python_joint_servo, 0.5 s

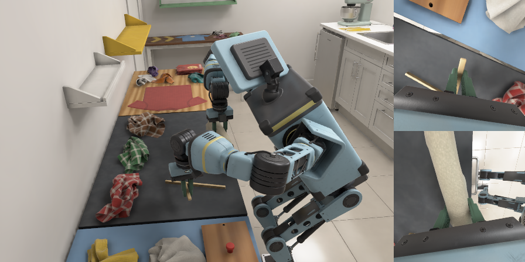R joints 161 30 -103 129 118 -77 172, 355 -91 907, 1 -1 -100, -98 -18 0, 38. L joints 152 52 -109 104 -74 88 -31, 519 285 879, 0 0 -100, 98 18 0, 11. Torso joints 265. Base. Camera 517 1195 1600, -4 -88 -46, -100 7 -4
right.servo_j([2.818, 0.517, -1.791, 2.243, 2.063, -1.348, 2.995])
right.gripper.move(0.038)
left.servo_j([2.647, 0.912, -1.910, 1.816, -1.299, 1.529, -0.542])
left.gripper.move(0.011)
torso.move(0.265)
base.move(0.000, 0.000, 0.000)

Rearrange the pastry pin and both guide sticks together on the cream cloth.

right.servo_j([2.724, 0.500, -1.809, 2.176, 1.968, -1.355, 2.963])
right.gripper.move(0.032)
left.servo_j([2.648, 0.912, -1.909, 1.816, -1.298, 1.531, -0.542])
left.gripper.move(0.007)
